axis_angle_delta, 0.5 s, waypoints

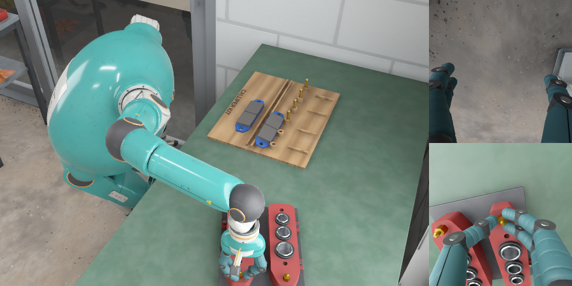R 299 -717 920, 0 -1 -100, -95 31 0, 6, tips 0 -13 146, 12 10 147, -12 11 147. L 85 353 217, 0 0 -100, 0 -100 0, 126, tips 0 75 145, 12 -74 147, -12 -74 147. Base. Camera 191 -1252 1812, 7 73 -68, 100 -10 0

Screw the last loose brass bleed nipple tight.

right position: -0.2 0.2 0.0; rotation: 0.00 0.00 1.00 55.7; gripper: 2.1; thumb: 0.0 -0.7 0.0; index: 0.0 0.8 0.0; middle: 0.0 0.9 0.0
left position: 0.0 0.0 0.0; rotation: -0.76 -0.59 0.26 0.4
base: 0.0 0.0 0.0
